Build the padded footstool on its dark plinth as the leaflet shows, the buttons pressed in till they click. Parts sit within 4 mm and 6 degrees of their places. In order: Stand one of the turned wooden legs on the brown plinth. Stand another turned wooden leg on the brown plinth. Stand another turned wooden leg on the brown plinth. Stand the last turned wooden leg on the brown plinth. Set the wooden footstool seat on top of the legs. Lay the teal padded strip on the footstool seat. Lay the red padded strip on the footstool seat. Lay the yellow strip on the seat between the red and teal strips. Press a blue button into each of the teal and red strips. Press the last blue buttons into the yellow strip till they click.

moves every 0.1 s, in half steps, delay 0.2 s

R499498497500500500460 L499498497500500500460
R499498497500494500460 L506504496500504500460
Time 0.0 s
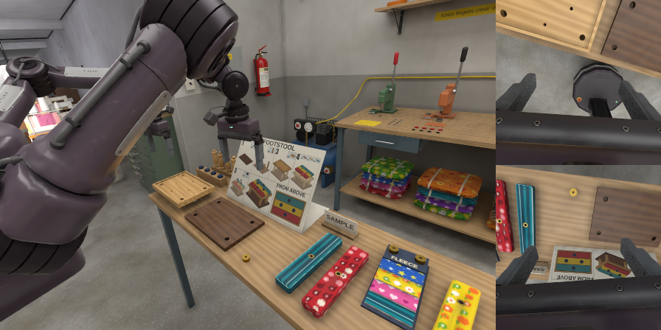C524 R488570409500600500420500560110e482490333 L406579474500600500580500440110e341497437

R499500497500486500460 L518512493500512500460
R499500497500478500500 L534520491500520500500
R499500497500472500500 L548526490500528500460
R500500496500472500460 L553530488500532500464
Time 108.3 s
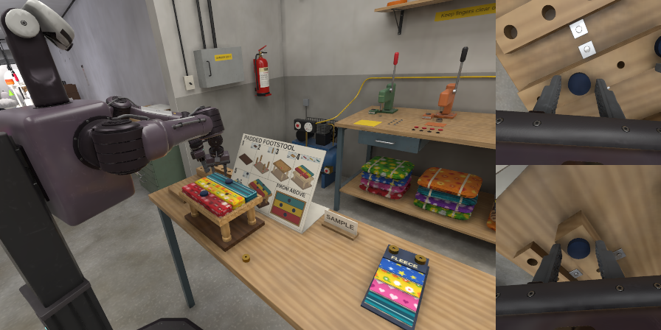C524 R450634525496598520403500477044e461545439 L430634547519598504523500403045e357536507

hold
R500498496500500500471 L500498496500500500471
L499498497
hold
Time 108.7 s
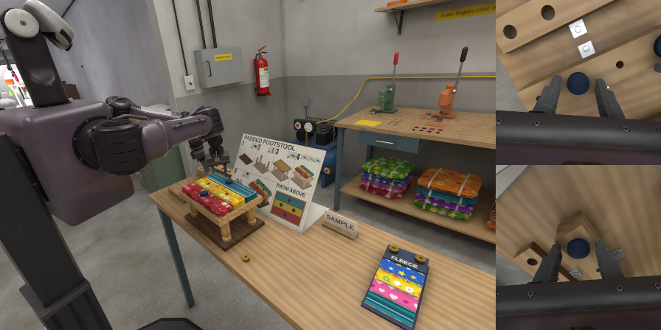C524 R450634525496598520403500478044e461545439 L430634547519598505523500403045e357536507

hold
hold
hold
hold
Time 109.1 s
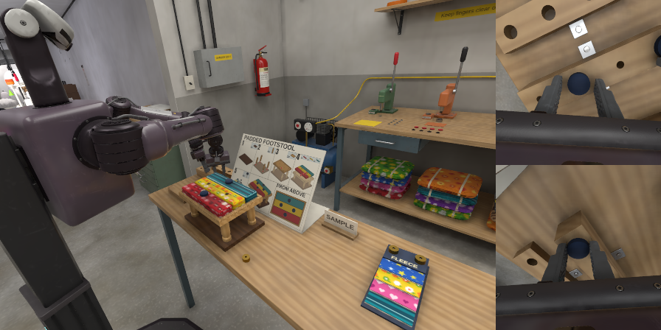C524 R450634525496598520403500478028e461545439 L430634547519598504523500403035e357536507

hold
R500488496 L500488496
R500468496e498480499 L500468496e506480501
R501444494e504468502 L497446497
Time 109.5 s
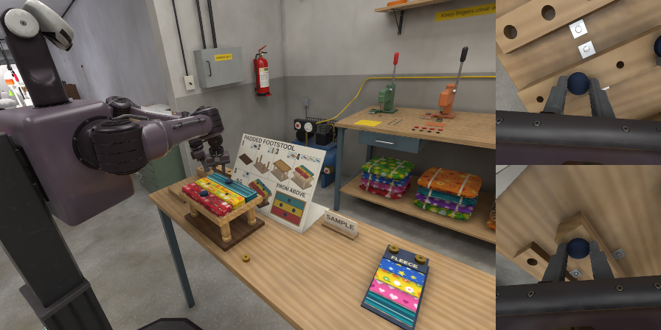C524 R450633525496598520403500478028e461544439 L430633547519598504523500403029e357536507

R499428493e503464499 L498430495
R502422479500490500500e518458488 L502424479500506500500
R513420455498474499500 L509426454500514500500
R523426431498460499500 L515434428500524500500
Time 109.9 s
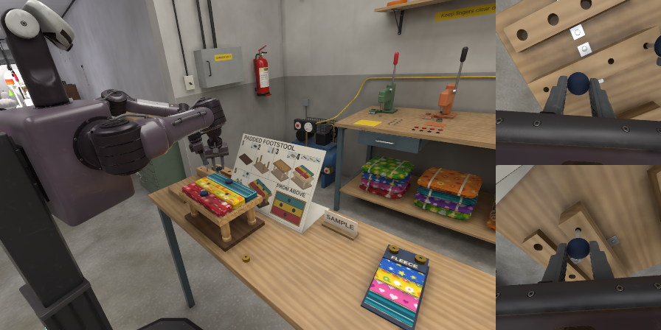C524 R450621524496598520403500477028e464538438 L430622546519598505522500403029e355529507

R525436415496450498500 L519448410499530502500
R529444408496446498500e553450442 L520458402499532502500
R529448408496444498500e543442440 L523462401499534502500
R529448408496442498500e532438440 L520462402500534500500
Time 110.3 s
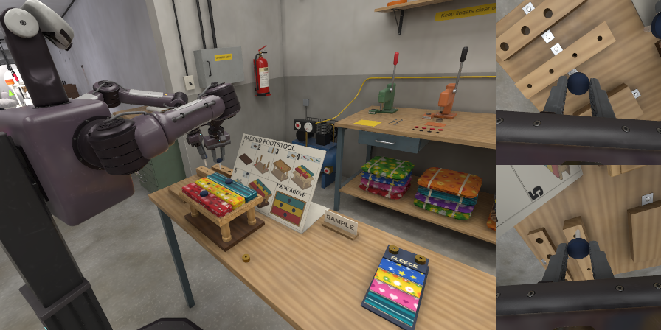C524 R456604507491598516418502443028e480524424 L435608527519598500500500400029e351518506

R529446408494442498500e524438439 L520462402500532500500
R529446408494444498500e520446437 L518462403499532502500
R529448408496444498500e512442437 L519462404499534502500
R527456403496442498500e509448434 L519462404500534500500
